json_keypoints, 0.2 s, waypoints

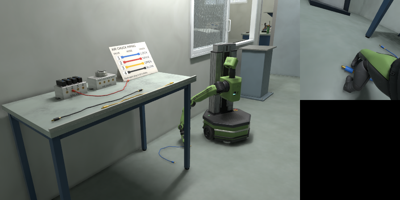R 62 -521 -1, 8 24 -97, 93 -38 -2, 20, tips 17 22 106, 17 72 108, 6 43 74, -10 40 66. Base. Camera 2125 -1669 1343, -89 32 -32, 35 94 -4
{"arm": {"points": [52.9, -549.2, 115.5, 43.5, -513.2, -0.3, 80.9, -528.5, -1.1], "thumb": [16.7, 22.1, 106.1], "index": [16.7, 71.7, 107.5], "middle": [5.9, 43.4, 74.5], "ring": [-9.8, 40.3, 65.6]}, "base": [0.0, 0.0, 0.000]}

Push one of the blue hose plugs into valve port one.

{"arm": {"points": [52.3, -548.4, 110.6, 43.6, -513.2, -5.6, 80.7, -528.8, -6.1], "thumb": [16.6, 21.9, 106.0], "index": [16.2, 71.7, 107.4], "middle": [5.8, 43.7, 74.5], "ring": [-9.8, 40.3, 65.7]}}
